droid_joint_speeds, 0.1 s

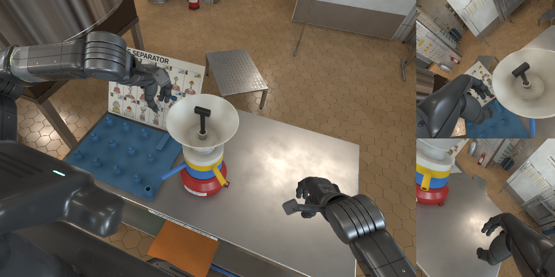R joints 113 89 -104 130 76 -60 29, 396 -328 194, 1 0 -100, 96 26 1, 35, tips 15 22 124, 24 72 125, 7 72 125, -10 40 66, -21 39 60. L joints 115 39 -79 114 80 -95 73, 447 111 353, -1 -1 -100, -100 2 1, 26, tips 15 -26 125, 24 -67 125, 6 -67 126, -10 -40 66, -21 -39 59. Torso joints 256. Base. Camera 62 -188 810, 56 23 -79, 39 -92 1

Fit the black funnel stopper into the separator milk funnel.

[0.00, 0.00, 0.00, 0.00, 0.00, 0.00, 0.00, 0.64, 0.000, 0.000, 0.000, 0.000, 0.000, 0.000, 0.000, 0.000, 0.000, 0.000, 0.000, 0.000, 0.000, 0.000, 0.000, -0.29, 0.74, -0.01, 0.52, -0.18, 0.22, -0.20, 0.72, 0.000, 0.000, 0.000, 0.000, 0.000, 0.000, 0.000, 0.000, 0.000, 0.000, 0.000, 0.000, 0.000, 0.000, 0.000, 0.000, 0.000, 0.000, 0.00]
